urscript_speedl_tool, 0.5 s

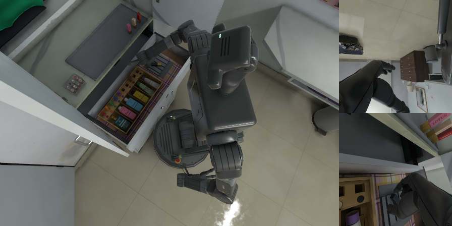R -78 1188 737, 25 97 -6, -23 12 97, 20, tips 15 22 124, 15 72 125, 6 43 74, -10 40 66, -21 39 59. L 379 1199 -21, 88 -34 34, -46 -80 39, 96, tips 15 12 123, 21 -106 124, 4 -106 125, -13 -107 122, -28 -104 102. Base. Camera 1815, 7 95 29, 100 -7 0

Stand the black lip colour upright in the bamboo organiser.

speedl(in_tool([-0.062, 0.043, 0.033, -0.06, -0.46, 0.42]), a=5) # right
rq_move(200) # right
set_thumb([0.000, 0.000, 0.000]) # right
set_index([0.000, 0.000, 0.000]) # right
set_middle([0.000, 0.000, 0.000]) # right
set_ring([0.000, 0.000, 0.000]) # right
set_little([0.000, 0.000, 0.000]) # right
speedl(in_tool([0.000, 0.000, 0.000, 0.00, 0.00, 0.00]), a=5) # left
rq_move(0) # left
set_thumb([0.000, 0.000, 0.000]) # left
set_index([0.000, 0.000, 0.000]) # left
set_middle([0.000, 0.000, 0.000]) # left
set_ring([0.000, 0.000, 0.000]) # left
set_little([0.000, 0.000, 0.000]) # left
set_base([0.000, 0.000, 0.000])
